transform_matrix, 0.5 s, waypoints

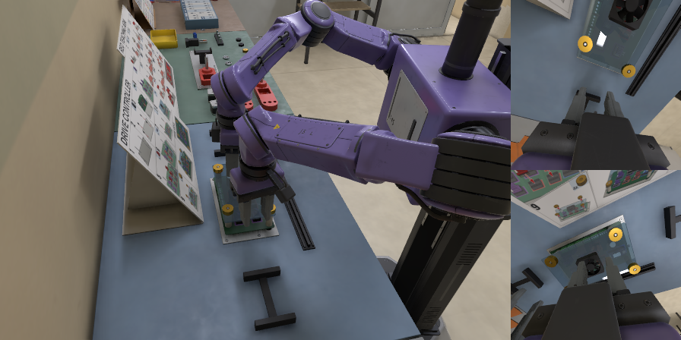R 529 58 118, 0 0 -100, 1 -100 0, 36. L 472 220 119, 0 0 -100, -91 -41 0, 36. Base. Camera 478 766 696, 0 -77 -64, -100 -2 3
right matrix: 1.000 0.010 0.000 0.529 0.010 -1.000 0.004 0.058 0.000 -0.004 -1.000 0.118; gripper: 0.036
left matrix: 0.406 -0.914 -0.001 0.472 -0.914 -0.406 -0.002 0.220 0.002 0.001 -1.000 0.119; gripper: 0.036
base: 0.000 0.000 0.000

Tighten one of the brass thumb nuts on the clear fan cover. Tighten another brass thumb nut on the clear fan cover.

right matrix: 0.995 -0.096 -0.003 0.571 -0.096 -0.995 -0.004 0.013 -0.002 0.005 -1.000 0.095
left matrix: -0.465 -0.885 -0.001 0.440 -0.885 0.465 0.002 0.155 -0.001 0.001 -1.000 0.102
